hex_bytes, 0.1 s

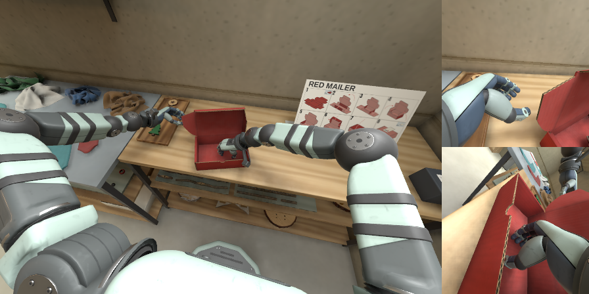R 30 598 406, 4 99 12, -93 -1 35, 38, tips 12 14 105, 18 64 105, 3 66 105, -10 66 102. L -171 491 522, 82 57 5, 6 0 -100, 35, tips 13 -15 104, 18 -63 105, 3 -63 105, -11 -64 102. Base. Head 14 53. Camera 1394, 0 80 60, 100 0 0

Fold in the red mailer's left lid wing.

8008008008008008007338008008008018187F88008008008008008008308338408008008008FF800800800800800800800800800800800800800800800800800
